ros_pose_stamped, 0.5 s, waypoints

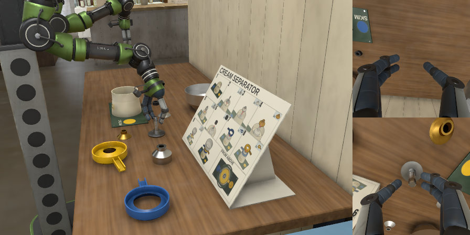R 298 -298 69, 0 0 -100, -33 95 0, 39, tips 0 -29 145, 12 28 147, -12 28 147. L 401 321 232, 0 0 -100, 19 98 0, 50, tips 0 34 145, 12 -32 147, -12 -32 147. Base. Camera -115 -1362 545, 39 84 -39, 90 -44 -4
right_pose: {position: {x: 0.2980, y: -0.2982, z: 0.0694}, orientation: {x: 0.165, y: -0.986, z: -0.001, w: 0.002}}
right_gripper: {position: 0.0394}
right_thumb: {thumb_x: 0.0000, thumb_y: -0.0287, thumb_z: 0.1452}
right_index: {index_x: 0.0115, index_y: 0.0278, index_z: 0.1467}
right_middle: {middle_x: -0.0115, middle_y: 0.0278, middle_z: 0.1467}
left_pose: {position: {x: 0.4010, y: 0.3207, z: 0.2321}, orientation: {x: -0.096, y: -0.995, z: 0.000, w: 0.002}}
left_gripper: {position: 0.0496}
left_thumb: {thumb_x: 0.0000, thumb_y: 0.0343, thumb_z: 0.1454}
left_index: {index_x: 0.0115, index_y: -0.0324, index_z: 0.1466}
left_middle: {middle_x: -0.0115, middle_y: -0.0324, middle_z: 0.1466}
base: {forward: 0.0000, left: 0.0000, turn_left: 0.000}

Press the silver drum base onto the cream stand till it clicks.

right_pose: {position: {x: 0.2979, y: -0.2973, z: 0.0608}, orientation: {x: 0.162, y: -0.987, z: -0.001, w: 0.002}}
right_gripper: {position: 0.0224}
right_thumb: {thumb_x: 0.0000, thumb_y: -0.0206, thumb_z: 0.1452}
right_index: {index_x: 0.0115, index_y: 0.0181, index_z: 0.1467}
right_middle: {middle_x: -0.0115, middle_y: 0.0181, middle_z: 0.1467}
left_pose: {position: {x: 0.4010, y: 0.3208, z: 0.2321}, orientation: {x: -0.096, y: -0.995, z: 0.000, w: 0.001}}
left_gripper: {position: 0.0501}
left_thumb: {thumb_x: 0.0000, thumb_y: 0.0346, thumb_z: 0.1455}
left_index: {index_x: 0.0115, index_y: -0.0335, index_z: 0.1468}
left_middle: {middle_x: -0.0115, middle_y: -0.0335, middle_z: 0.1468}
base: {forward: 0.0001, left: 0.0001, turn_left: 0.000}
